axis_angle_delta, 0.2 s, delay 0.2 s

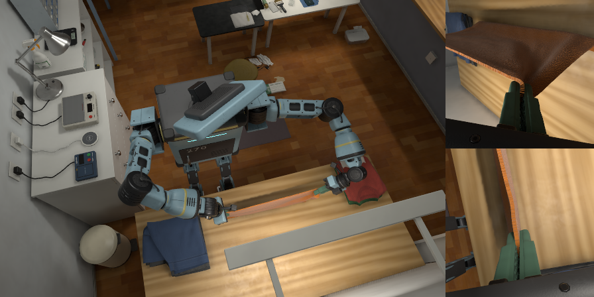R 378 19 1025, -1 38 -93, 100 1 0, 3. L 382 468 1020, 3 -70 -71, 17 70 -69, 3. Base. Camera 704 -69 2414, -43 10 -90, 23 97 -1

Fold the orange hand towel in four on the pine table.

right position: 2.3 0.0 -2.1; rotation: -0.70 -0.55 0.46 0.2; gripper: 0.0
left position: 2.2 0.1 -2.1; rotation: 0.07 0.41 0.91 2.4; gripper: 0.0
base: 0.0 0.0 0.0
